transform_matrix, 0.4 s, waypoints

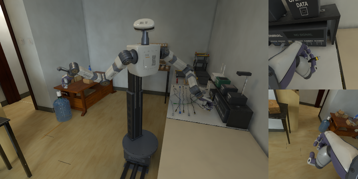R -191 -692 287, 5 -33 -94, -99 -13 0, 11, tips 17 28 106, 17 66 108, 7 43 74, -10 40 66, -21 39 59. L 575 317 74, 39 -21 -90, -46 -89 0, 0, tips 18 -36 106, 19 -56 108, 7 -45 63, -10 -43 56, -22 -42 51. Base. Camera 1029 -828 719, -75 54 -39, 59 81 -1
right matrix: 0.123 -0.991 0.045 -0.191 -0.935 -0.131 -0.329 -0.692 0.332 -0.002 -0.943 0.287; gripper: 0.011; thumb: 0.017 0.028 0.106; index: 0.017 0.066 0.108; middle: 0.007 0.043 0.074; ring: -0.010 0.040 0.066; little: -0.021 0.039 0.059
left matrix: 0.797 -0.463 0.387 0.575 -0.415 -0.886 -0.207 0.317 0.439 0.004 -0.898 0.074; gripper: 0.000; thumb: 0.018 -0.036 0.106; index: 0.019 -0.056 0.108; middle: 0.007 -0.045 0.063; ring: -0.010 -0.043 0.056; little: -0.022 -0.042 0.051
base: 0.000 0.000 0.000

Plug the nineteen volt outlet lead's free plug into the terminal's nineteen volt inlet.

right matrix: 0.121 -0.992 0.042 -0.191 -0.935 -0.129 -0.330 -0.692 0.332 0.000 -0.943 0.288; gripper: 0.012; index: 0.018 0.066 0.108; middle: 0.007 0.043 0.073; ring: -0.010 0.041 0.066
left matrix: 0.894 -0.180 0.410 0.556 -0.163 -0.984 -0.076 0.355 0.417 0.001 -0.909 0.077; thumb: 0.020 -0.055 0.093; index: 0.023 -0.037 0.094; middle: 0.007 -0.045 0.061; ring: -0.010 -0.044 0.055; little: -0.022 -0.042 0.050
